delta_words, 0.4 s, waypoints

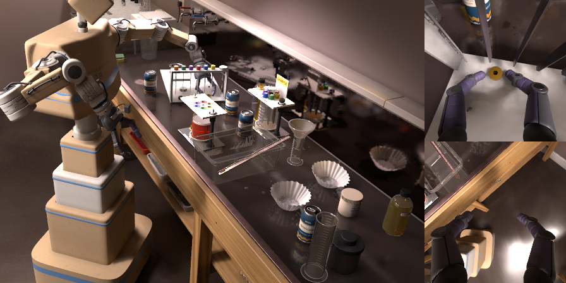R -211 810 1341, 57 82 2, -23 18 -96, 84, tips 0 -51 146, 0 50 146. L 48 1031 2264, 31 69 -65, -90 0 -43, 36, tips 0 27 146, 0 -26 147. Base. Camera 1059, 3 50 86, 100 -7 0

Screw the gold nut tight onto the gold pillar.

R right 0 tipaway 0 open 1t500500500i500500500 L right 1 down 2 near 3 tipaway 0 open 1t500500500i500499500
